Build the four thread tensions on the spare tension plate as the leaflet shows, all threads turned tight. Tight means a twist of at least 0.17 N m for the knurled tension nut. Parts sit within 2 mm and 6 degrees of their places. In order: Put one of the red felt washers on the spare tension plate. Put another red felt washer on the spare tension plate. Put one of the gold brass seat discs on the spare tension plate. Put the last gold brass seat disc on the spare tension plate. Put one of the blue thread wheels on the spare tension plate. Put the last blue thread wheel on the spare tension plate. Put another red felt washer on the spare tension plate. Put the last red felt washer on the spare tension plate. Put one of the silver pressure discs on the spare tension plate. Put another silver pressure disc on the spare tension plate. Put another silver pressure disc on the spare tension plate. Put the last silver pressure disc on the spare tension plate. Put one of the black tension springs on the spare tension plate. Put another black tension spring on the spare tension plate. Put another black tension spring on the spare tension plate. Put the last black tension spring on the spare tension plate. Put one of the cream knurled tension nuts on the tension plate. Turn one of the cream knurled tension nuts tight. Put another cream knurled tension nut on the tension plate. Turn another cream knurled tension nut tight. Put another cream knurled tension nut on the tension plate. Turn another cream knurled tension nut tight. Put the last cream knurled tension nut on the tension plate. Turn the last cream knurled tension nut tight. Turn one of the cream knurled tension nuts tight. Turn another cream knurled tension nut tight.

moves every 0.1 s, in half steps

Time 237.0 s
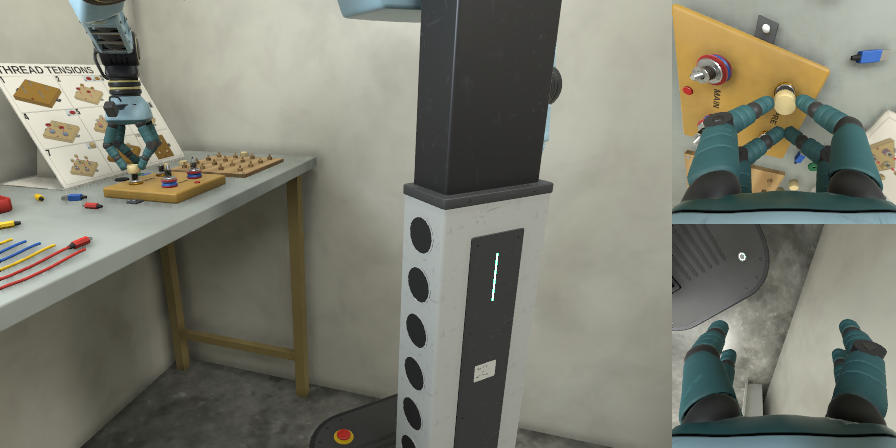C519 R586641507492598520501480598112t519434631i519566631m481566631r481434631e594512486 L391547486500600500400500498022t520520631i519482630m481493627r481508627e418467419

L501494503t499507500i500493500m500487502r500512502
L502492501500498500500t499507500i500493500m500486503r500514503
L499482497500484500500t499502500i500496500m500488503r500512503
L496470499500464500500m500492502r500508502
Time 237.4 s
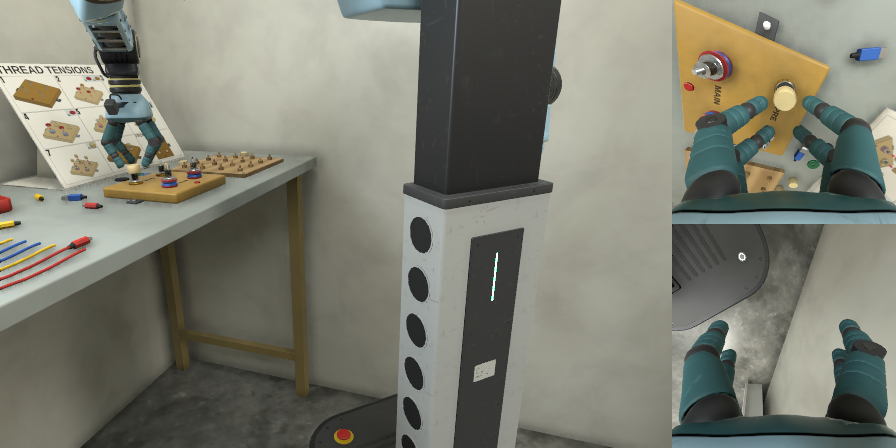C519 R586641507492598520501480598112t519434631i519566631m481566631r481434631e594512486 L391545486501600500400500496035t519527631i519475630m481480629r481520630e418466419

L490458509499432502500
L483454526500406500500i500500501m500497501r500503501
L481460548496388499500
L479468565491382494500
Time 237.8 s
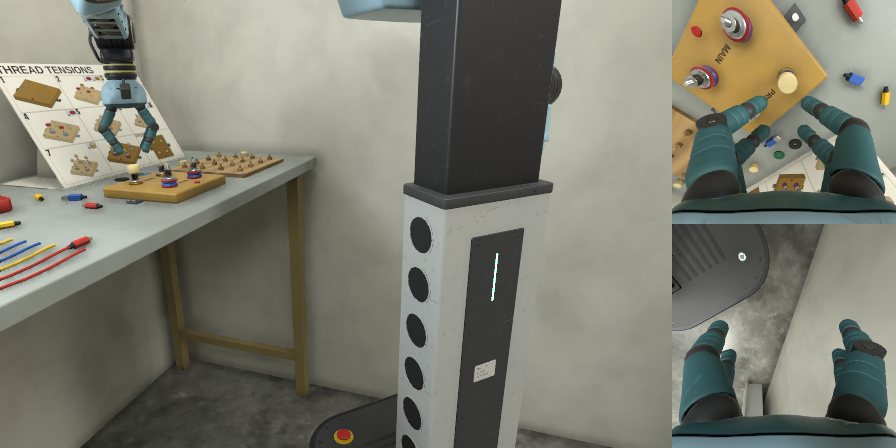C519 R586641507492598520501480598112t519434631i519566631m481566631r481434631e594512486 L388538490501600500414500448034t519525631i519475631m481476631r481524631e418468422

L482480579488382487500
L487486587488382482500
L492494591490382477500
L498496592492382471500
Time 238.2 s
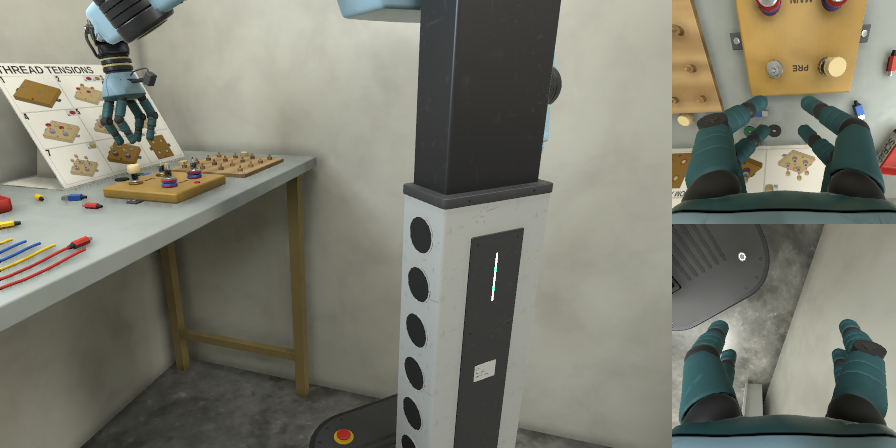C519 R586641507492598520501480598112t519434631i519566631m481566631r481434631e594512486 L385536504513599497471501404034t519525631i519475631m481475631r481525631e420478442

L501500595498382467500
L502502598505382465500
L503506600513382467500
L502508604519380469500
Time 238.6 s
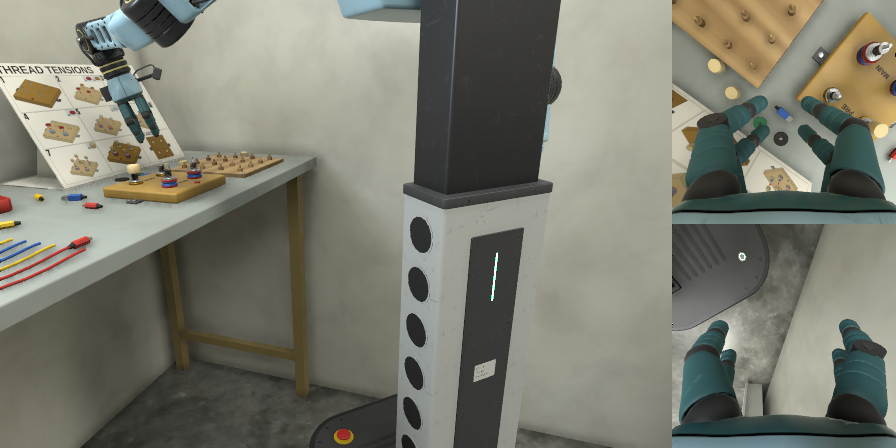C519 R586641507492598520501480598112t519434631i519566631m481566631r481434631e594512486 L386536522531594514541500409034t519525631i519475631m481475631r481525631e423478461

L497514604524380473500
L495520601528380479500
L493530590531380486500
L493536572531380493500
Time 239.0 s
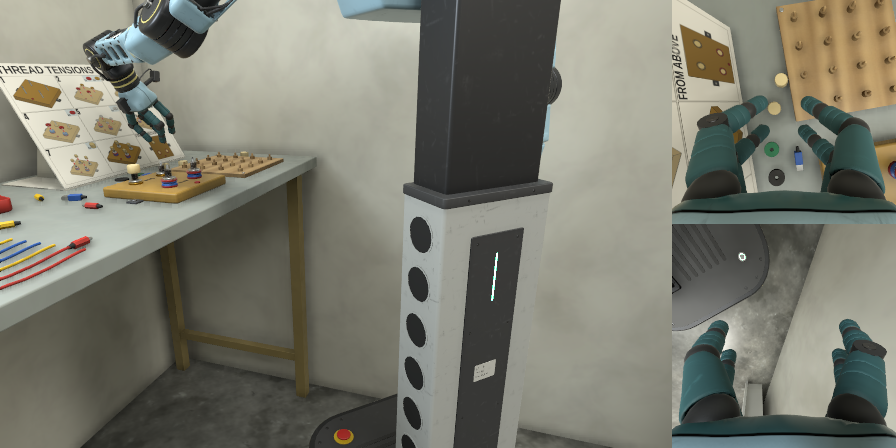C519 R586641507492598520501480598112t519434631i519566631m481566631r481434631e594512486 L385539541522585547591499459033t519525631i519475631m481475631r481525631e428484462

L492540546529378498500
L495542524523382502500
L497536507517404505500
L500528500511430504500
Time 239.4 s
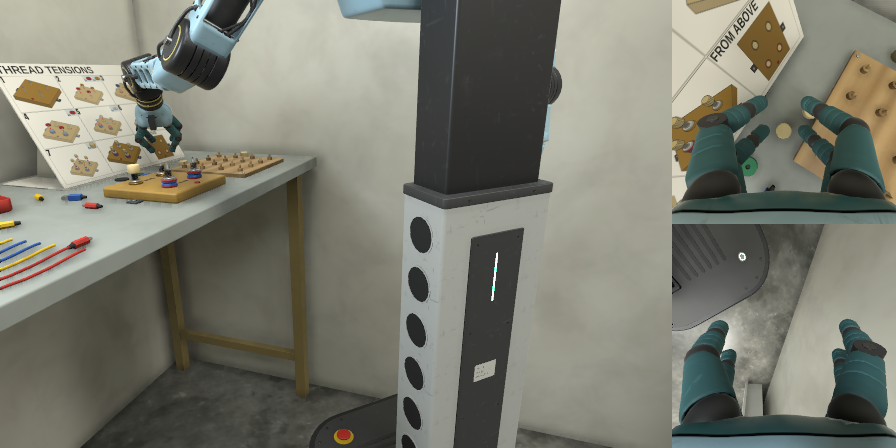C519 R586641507492598520501480598112t519434631i519566631m481566631r481434631e594512486 L383547547484578560596499527033t519525631i519475631m481475631r481525631e438497454

L501518498505460504500
hold
hold
hold
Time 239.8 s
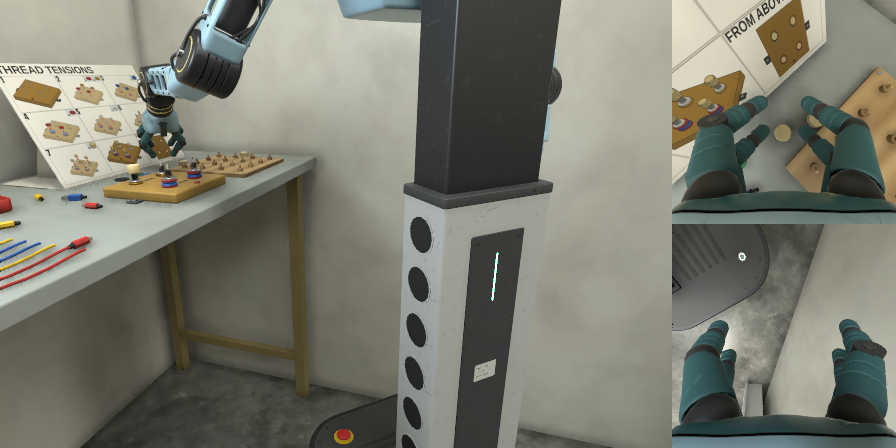C519 R586641507492598520501480598112t519434631i519566631m481566631r481434631e594512486 L382549547473577558590500543033t519525631i519475631m481475631r481525631e442500454

hold
hold
hold
L500512496
L500528494
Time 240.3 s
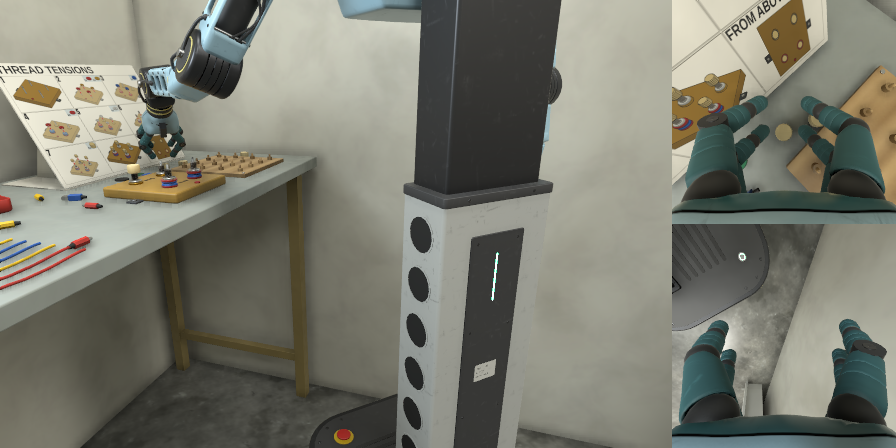C519 R586641507492598520501480598112t519434631i519566631m481566631r481434631e594512486 L382550547472577558590500543033t519525631i519475631m481475631r481525631e442500454

L500536494
L502532494
L503520497
L503508499
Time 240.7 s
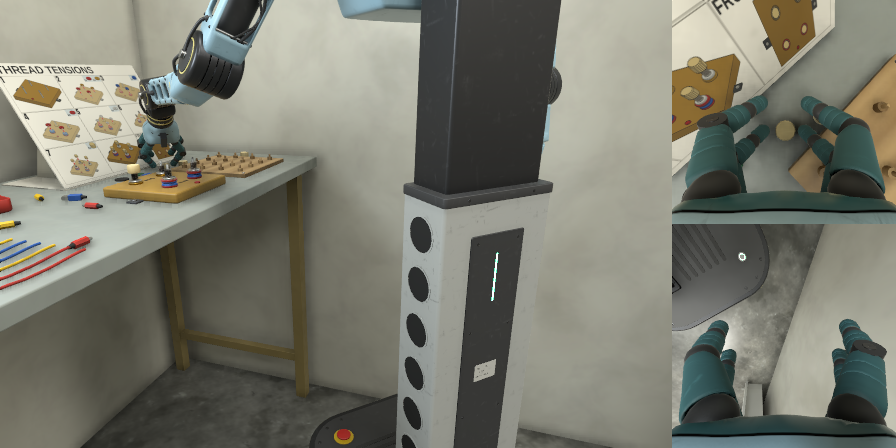C519 R586641507492598520501480598112t519434631i519566631m481566631r481434631e594512486 L382555547472577558590500543033t519525631i519475631m481475631r481525631e443500454

hold
hold
L503498499t500495501i500506500m500505500r500495500
L504500501t500491501
Lt500495500i500506500m500505500r500495500
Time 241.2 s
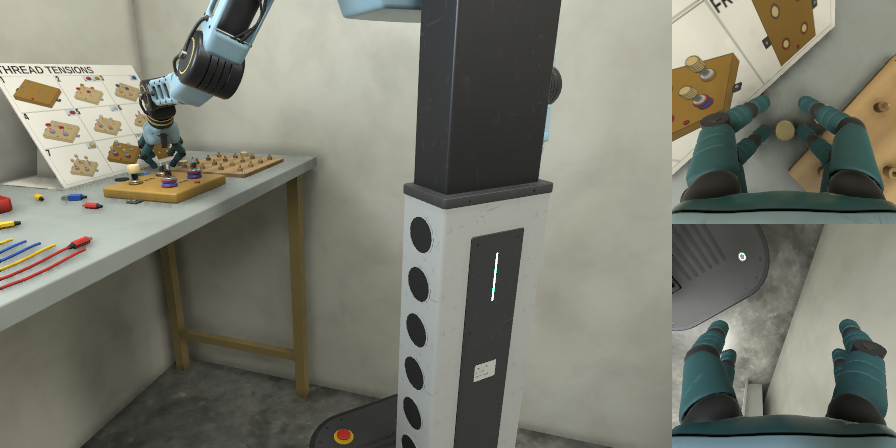C519 R586641507492598520501480598112t519434631i519566631m481566631r481434631e594512486 L382556547472577558590500543025t519521632i519479631m481478631r481522631e443500455

Lt500495500i500505500m500505500r500495500
Lm500505500r500495500
Lt500496499i500504499m500504499r500496499
Lt500494498i500508497m500508497r500491497
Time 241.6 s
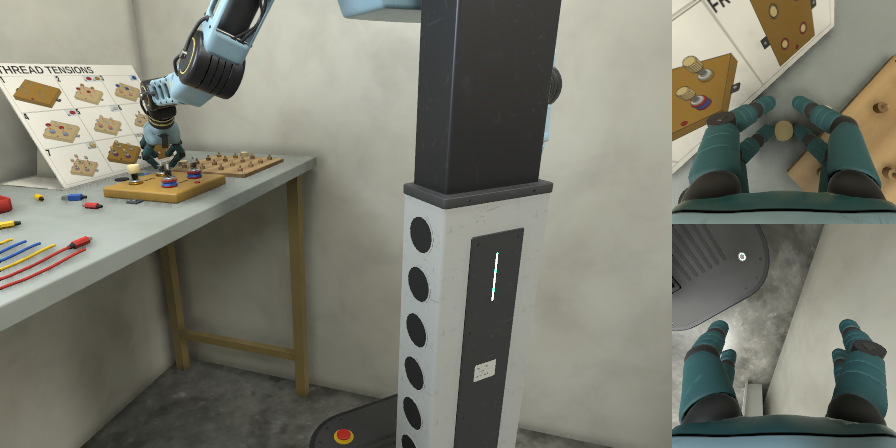C519 R586641507492598520501480598112t519434631i519566631m481566631r481434631e594512486 L382556547472577558590500543015t519515631i519484631m481481631r481519632e443500455

L501496498t500500499i500501500m500504500r500496500
L503490499t500502501m500504500r500496500
L503482499t500503501i500497501m500505500r500495499
L503470499
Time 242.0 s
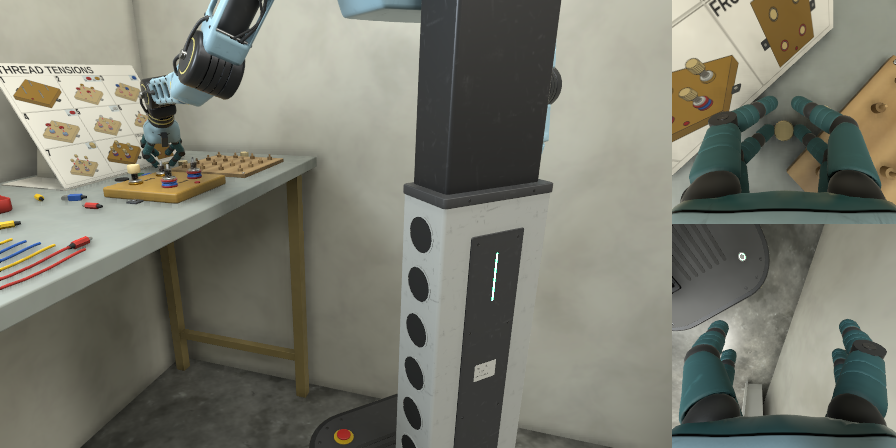C519 R586641507492598520501480598112t519434631i519566631m481566631r481434631e594512486 L383555547472577558590500543013t519515631i519486631m481481632r481519632e443500454

L501454498m500506499r500494498
L502428494500498500500m500506498r500493498e487496480
L507408483m500507498
L518408449500494500500m500508497r500492497
